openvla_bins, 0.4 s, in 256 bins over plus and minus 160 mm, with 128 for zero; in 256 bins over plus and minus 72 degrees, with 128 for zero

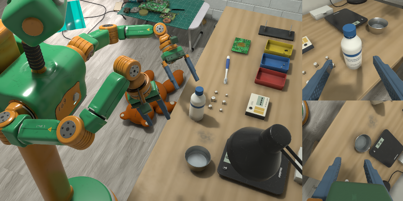R 21 53 1006, 35 59 73, 92 -34 -17, 45. L 136 -70 1305, 44 89 -11, -86 38 -34, 80. Camera 1028, -1 -68 -73

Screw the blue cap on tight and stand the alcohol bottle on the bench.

done
